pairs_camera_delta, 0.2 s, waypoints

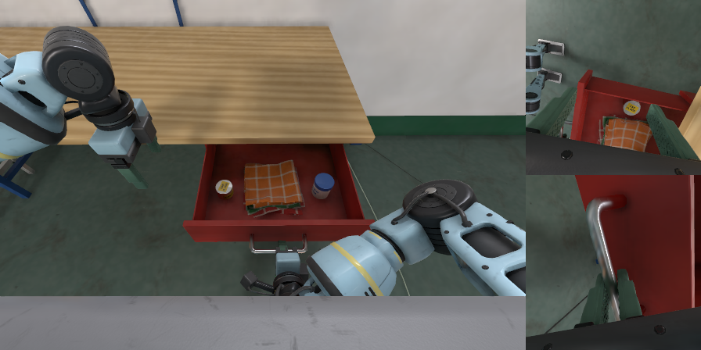R 50 192 569, -2 -29 96, 0 -96 -29, 12. L -238 -22 451, 0 58 81, 0 -81 58, 85. Base. Head 0 55. Camera 1276, 0 -57 -82

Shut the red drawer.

R: position x=-1 y=-44 z=+31 rotation rx=-0.2 ry=+0.1 rz=+0.5 grip=-3 | L: position x=+1 y=-1 z=+1 rotation rx=+0.6 ry=+0.5 rz=+0.1 | base forward=+0 left=+1 turn_left=+0.0 | head pan=+0.7 tilt=+0.1
